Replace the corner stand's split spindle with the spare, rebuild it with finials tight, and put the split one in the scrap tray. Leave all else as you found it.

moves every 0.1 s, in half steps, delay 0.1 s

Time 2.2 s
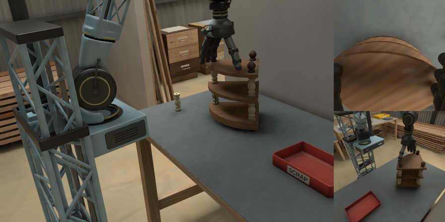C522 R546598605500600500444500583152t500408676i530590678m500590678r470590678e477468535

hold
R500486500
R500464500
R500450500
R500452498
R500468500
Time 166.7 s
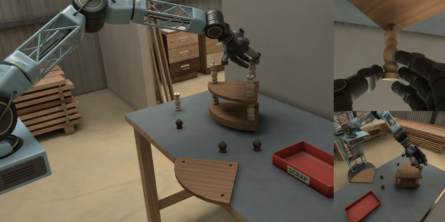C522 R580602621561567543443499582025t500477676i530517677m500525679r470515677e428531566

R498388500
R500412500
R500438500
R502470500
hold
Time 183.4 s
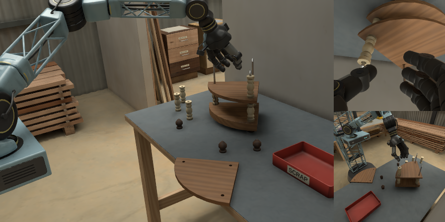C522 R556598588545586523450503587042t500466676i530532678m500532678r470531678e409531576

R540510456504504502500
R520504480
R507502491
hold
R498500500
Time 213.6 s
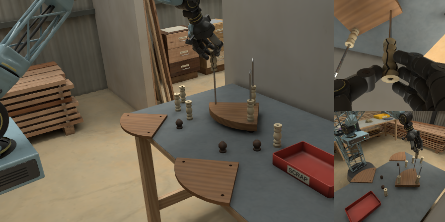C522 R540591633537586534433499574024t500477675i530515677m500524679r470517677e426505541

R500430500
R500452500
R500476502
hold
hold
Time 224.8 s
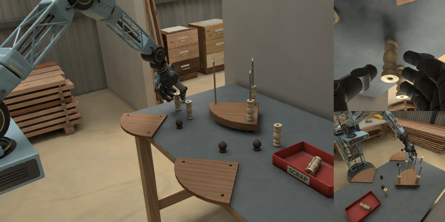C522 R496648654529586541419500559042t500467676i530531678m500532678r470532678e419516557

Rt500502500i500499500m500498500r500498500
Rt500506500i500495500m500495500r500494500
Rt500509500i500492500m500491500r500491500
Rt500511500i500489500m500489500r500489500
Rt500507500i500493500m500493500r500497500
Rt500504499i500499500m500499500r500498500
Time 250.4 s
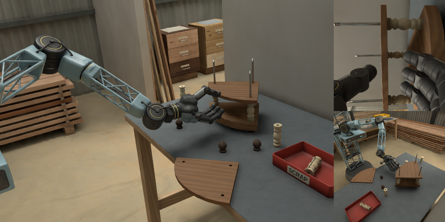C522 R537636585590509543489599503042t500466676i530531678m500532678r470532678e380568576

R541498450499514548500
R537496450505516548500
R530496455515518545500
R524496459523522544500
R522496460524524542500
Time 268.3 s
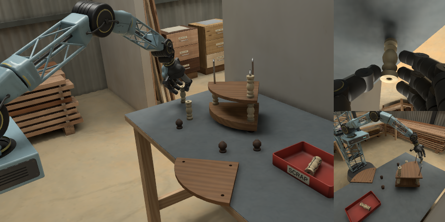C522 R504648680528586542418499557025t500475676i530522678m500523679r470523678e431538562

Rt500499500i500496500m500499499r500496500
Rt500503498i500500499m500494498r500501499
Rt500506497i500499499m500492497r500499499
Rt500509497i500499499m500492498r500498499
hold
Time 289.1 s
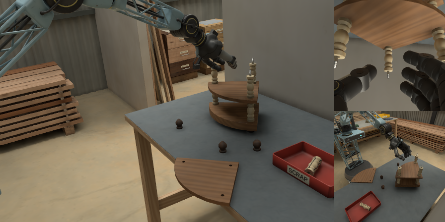C522 R548599599560567545443496582042t500466676i530531678m500532678r470532678e421510503

B472500500
B487500500
hold
hold
hold
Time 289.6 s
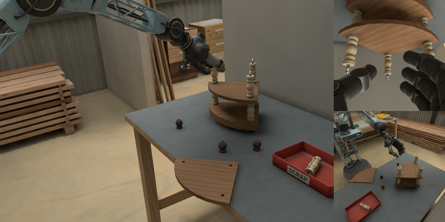C522 R537598591560566545443496582042t500466676i530531678m500532678r470532678e411510496

hold
hold
R500502496
R490508481500498498500
R480520460498498496500
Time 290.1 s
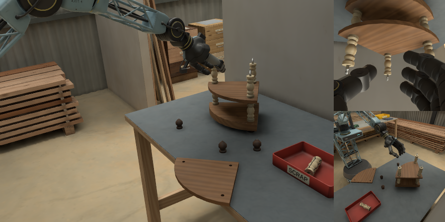C522 R537599592560567545443496582042t500466676i530531678m500532678r470532678e411510496

R467532433497496494500
R459540418495494494500
R456548406495494494500
R454550404493494493500
R450552405491490491500
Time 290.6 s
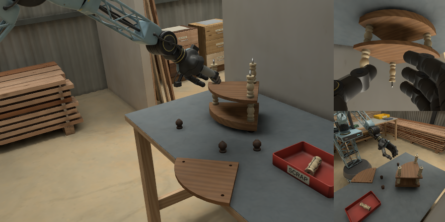C522 R529607575561565545440501580042t500466676i530531678m500532678r470532678e408501487

R452550402491488487500
R454552402488486485500
R454552404486486481500
R452552406482484478500e486486497
R452552404479482476500e490492503
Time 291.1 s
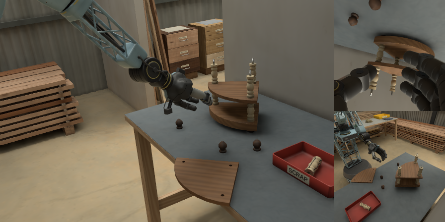C522 R517620551564561546433516573042t500466676i530531678m500532678r470532678e404494480

R454550402477480472500
R452552402475478468500
R452552404472478465500
R452554404468476463500
R452554404464476459500e522538536
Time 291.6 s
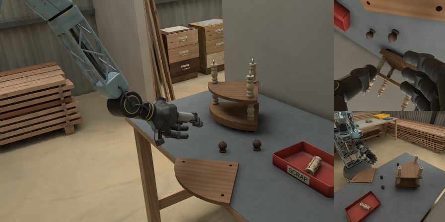C522 R506632530570554546429543556042t500466676i530532678m500532678r470532678e403494484

R452554404461476456500
R454554402457476452500
R454554406453476451500
R455552410453480451500
R457550416455482454500
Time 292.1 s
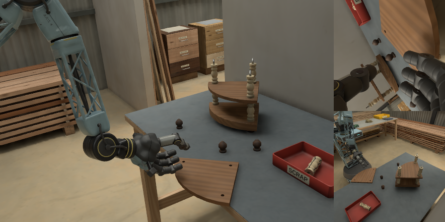C522 R494644505578542546444580521042t500466676i530532678m500532678r470532678e410508495

R467540431464488463500e534602557
R479528452475492472500e518590560
R490514477486496483500e505558546
hold
hold
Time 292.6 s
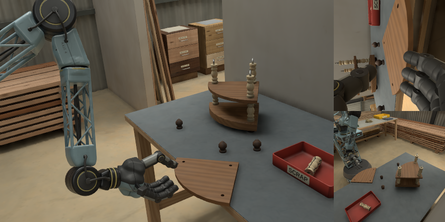C522 R485654488584531544472595486042t500466676i530532678m500532678r470532678e417529508

hold
hold
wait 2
R500502500
hold
R500502500
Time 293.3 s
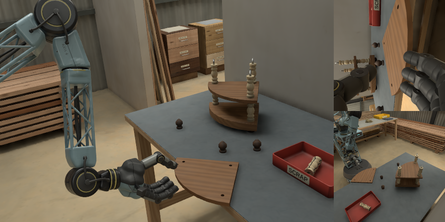C522 R485654488585530544473595486042t500466676i530532678m500532678r470532678e417530509

hold
hold
R502522502505500491500
R502546504510502481500e544590500
R505568506513502475500e564622481
R507568505517502470500e566632473
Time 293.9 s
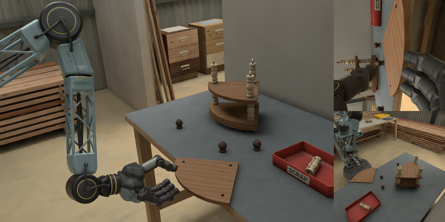C522 R486658489586524544478597489042t500466676i530532678m500532678r470532678e421538509

R515560507517502468500t500503500i500497500m500497500r500497500e549636487
R532544517517500468500t500501500i500499500m500499500r500499500e518628520
R547522525515500470500t500508498i500496499m500496499r500496499e491610545
R560506532512500477500t500502500i500498500m500498500r500498500e472582559
R560502532509500485500t500503500e467558556
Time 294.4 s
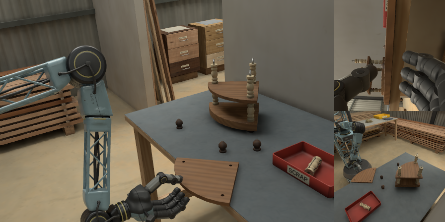C522 R492670492589495545504600503038t500468676i530530678m500530678r470530678e429569510

R551498529t500510497i500494499m500495499r500494499e465538552
R538498518t500501500i500498500m500499500r500498500e470524541
R519496512500502500500t500503500i500496500m500496500r500496500
R506500503t500501502i500497501m500497501r500496501
Ri500496500
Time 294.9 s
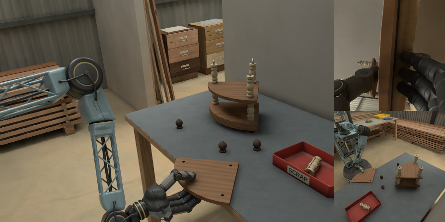C522 R503670498588487545511599507029t500474675i530525678m500526678r470525678e422579521

Rt500503501i500495500m500496500r500495500
Rt500505500i500495500m500495500r500494500
Rt500505500i500495500m500495500r500494500
Rt500505500i500495500m500495500r500495500
Rt500501500i500495500m500495500r500494500
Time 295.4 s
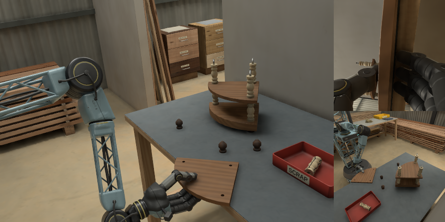C522 R503670497589488544511599507018t500479676i530519678m500520678r470518678e422579521

Rt500499500i500495500m500495500r500494500
Ri500495500m500495500r500499500
Ri500499500m500495500r500500499
Rm500498500
Rt500509497i500496498m500497498r500493498
Rt500517493i500491496m500492496r500489496
Rt500524490i500487495m500488495r500485495
Rt500522490m500488495
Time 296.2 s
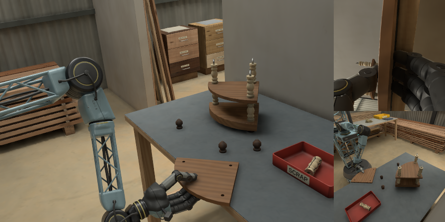C522 R503670497589488544510599507010t500480676i530513678m500513678r470513678e422579521

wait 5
R500498500
hold
hold
R500474500e484494518
R500450502e468480537
R502430516
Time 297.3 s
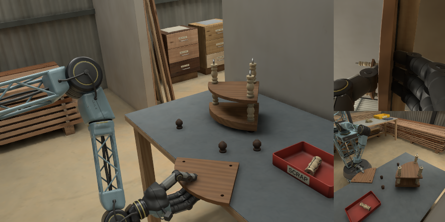C522 R503670497589488544510599506009t500481675i530513678m500513678r470513678e421578522

R507424531
R514424555
R518418577
R519418589e450412525
R521418588500498498500e452416519
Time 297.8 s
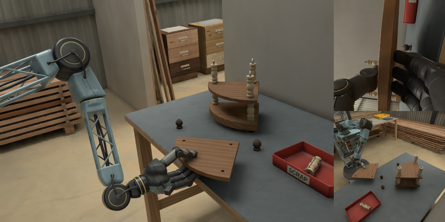C522 R506651507589488545510599506009t500481675i530513678m500513678r470513678e411562531

R521418590e451418515
R521416590
R521418590
R519418589
R519418591502498500500
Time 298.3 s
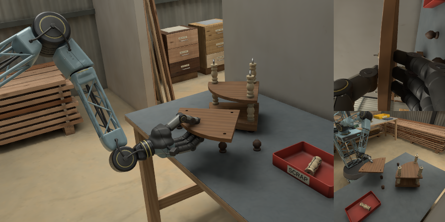C522 R511631530588488545510599506009t500481675i530513678m500513678r470513678e399542535

R519418589e458436498
R521418588e459440496
R521418588e461446496
R525422592500498500500
R532428593
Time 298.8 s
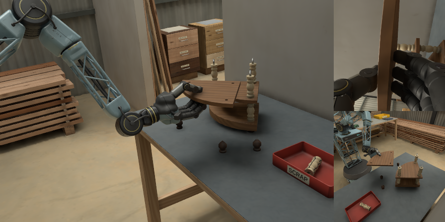C522 R517611552588488546510599507009t500481675i530513678m500513678r470513678e387527536

R540438594e462504526
R544448600e471522531
R553462603e487536529
R562474598r500486494e497554532
R568486598500498500500e509568531
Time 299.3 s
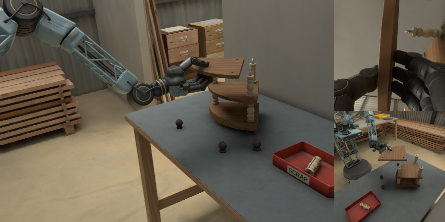C522 R527596577588488547509599507009t500481675i530513678m500513678r470513678e381527540

R566494600e521574524
R567496590e523586524
R562502578e524586520
R540516558
R523526530
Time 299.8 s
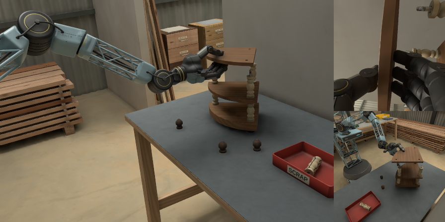C522 R544594600587489548509599507009t500481675i530513678m500513678r470512678e385545546

R509524507
hold
hold
hold
hold
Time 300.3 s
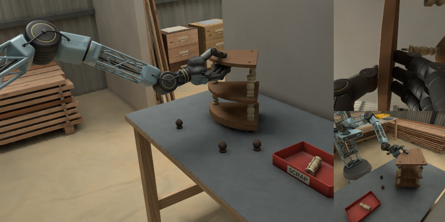C522 R547598604587489548509599507009t500481675i530513678m500513678r470512678e387552547

hold
R502502498500500498500
R504506498500500496500
R506510497
R506510497502500496500
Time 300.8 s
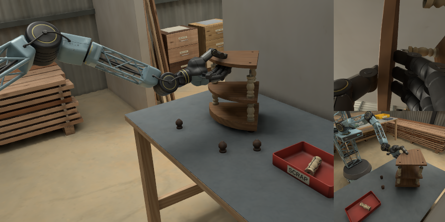C522 R548599604587488548510599506009t500481675i530513678m500513678r470512678e388553547

R504510498
R504510500500500496500e501524506
R504508502e495526509
R502508502e495528511
R500510500e493522509
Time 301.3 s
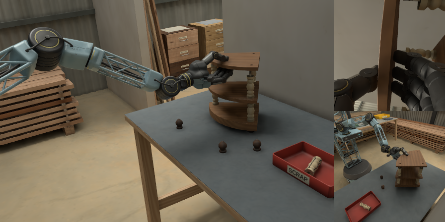C522 R549601604587487548512599506009t500481675i530513678m500513678r470512678e388558548

R500510498e493518507
R500510498
R500514498
R500498500
R500496500
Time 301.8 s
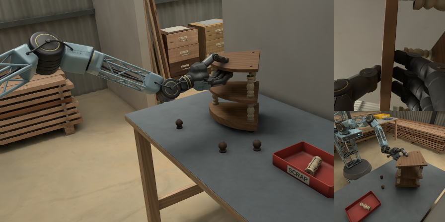C522 R549603604587486548512599506009t500481675i530513678m500513678r470512678e388561549

hold
hold
hold
hold
R500488498t500520492m500489496r500485494
R500478498
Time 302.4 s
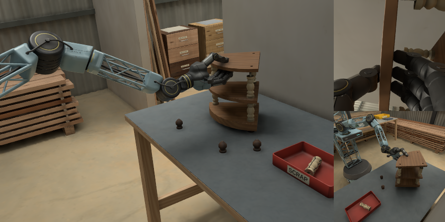C522 R549603604587487548512599506009t500481675i530513678m500513678r470512678e387561549

R500472498
R498478500
R500486500
hold
hold
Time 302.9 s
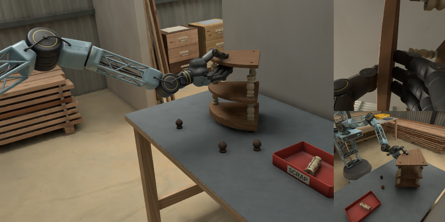C522 R549598604587487548512599506009t500480676i530513678m500512678r470512678e387558549

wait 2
R498502500
R498508500500502498500
R498512502
R498510502
R498508500
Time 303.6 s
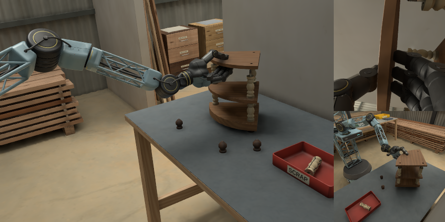C522 R549600604587487547512599505009t500480676i530513678m500512678r470512678e386559549

R498510498
R498512500
R500512500
R500510498
R500512498
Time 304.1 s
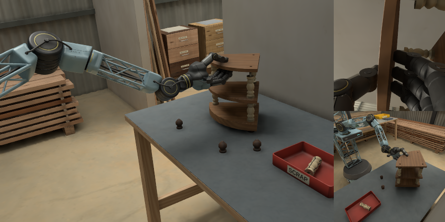C522 R549603604587487547512599506009t500480676i530513678m500512678r470512678e386561550

hold
R502506498
hold
hold
R502498500
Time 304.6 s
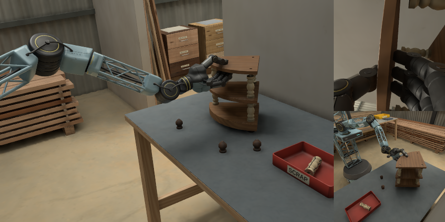C522 R548605604587487547512599505009t500480676i530513678m500512678r470511678e387563550

R500506500
R500514500
R500520500
R500518500t500516493i500491496m500493497r500490495
R502512498t500506498i500497499m500498499r500496499
Rt500499500i500501500m500501500r500501500
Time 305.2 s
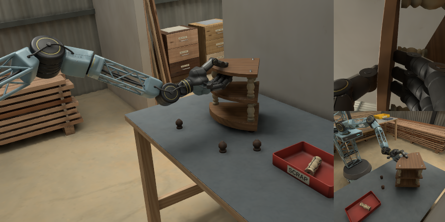C522 R548609604587487547512599505009t500480676i530513678m500512678r470511678e387565550

R500498498500502500500
Rt500499500i500501500m500501500r500501500
Ri500501500m500501500r500501500
Rt500497500i500503500m500503500r500503500
R500500500t500493500i500509500m500509500r500509500
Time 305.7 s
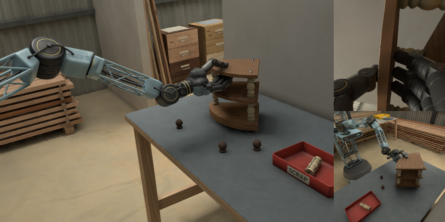C522 R549609604588487546512599505014t500478676i530515678m500515678r470514678e387566550

Rt500490500i500511500m500512500r500513500
Rt500489500i500512500m500513500r500514500
Ri500510500m500510500r500511500
hold
Rt500499499
